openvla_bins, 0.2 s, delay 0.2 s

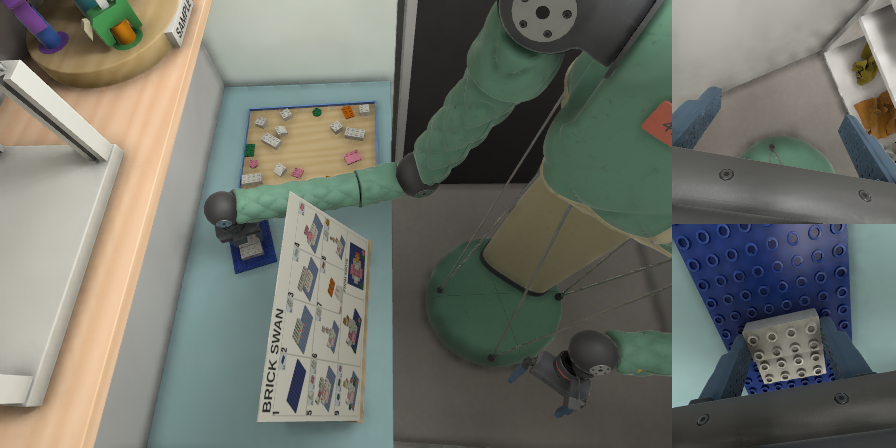R -257 48 1129, 10 40 91, 96 -29 2, 62. L 482 413 927, -22 72 66, -77 -54 33, 110. Base. Camera 1049, -11 -40 -91

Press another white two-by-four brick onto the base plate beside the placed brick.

128 129 131 128 128 128 121 128 128 128 128 128 128 255 128 128 128
